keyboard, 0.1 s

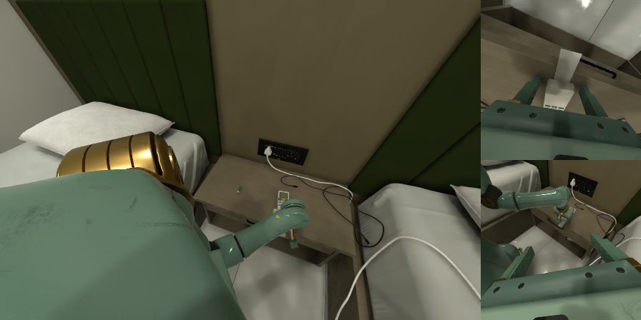R 255 392 -48, -23 52 83, 88 -26 41, 110. L 182 665 314, 7 94 34, -98 0 21, 75. Camera 680, 0 69 72, 100 0 0

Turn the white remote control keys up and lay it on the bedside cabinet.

L> a1 r4
